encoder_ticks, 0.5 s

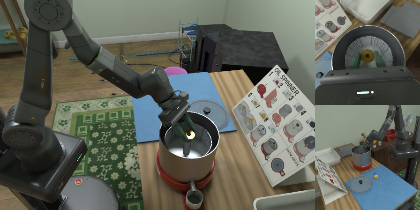R joints -32 34 105 -70 33 -71, 589 173 1042, 62 -21 -75, -32 -95 0, 41. Torso joints 505. Base. Camera 649 -356 1688, -22 68 -70, 95 31 -1
1682,2434,3238,1254,2420,1238,41,505,0,0,2048

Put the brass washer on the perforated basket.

1687,2446,3245,1221,2410,1273,31,505,0,0,2048
